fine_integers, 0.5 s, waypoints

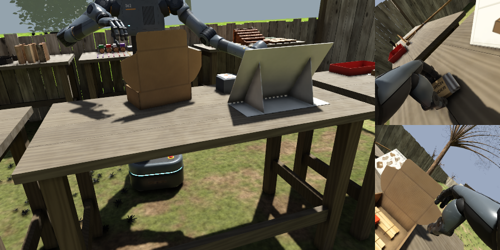R 594 -86 1152, 36 25 -90, 74 51 45, 54, tips 17 11 124, 27 82 125, 6 82 125, -16 82 121. L 489 745 867, 7 -1 -100, -15 -99 0, 46, tips 17 -14 124, 26 -76 125, 6 -76 125, -15 -75 121. Base. Camera 1875 62 1249, -91 10 -39, 13 99 -4
59395,-8625,115160,13310,25417,5980,5391,1654,1136,12359,2673,8170,12459,560,8183,12482,-1572,8184,12070,48914,74450,86712,31280,-2411,1077,4566,1669,-1375,12382,2619,-7604,12483,560,-7579,12471,-1512,-7530,12108,0,0,0

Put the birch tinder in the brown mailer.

59418,-8609,115151,13312,25420,5981,5361,1661,1114,12358,2651,8141,12453,560,8177,12486,-1553,8177,12072,48888,73806,93800,31234,-2527,1104,3076,1763,-2487,12277,2525,-6868,12385,560,-7194,12430,-1499,-7399,12121,0,0,0
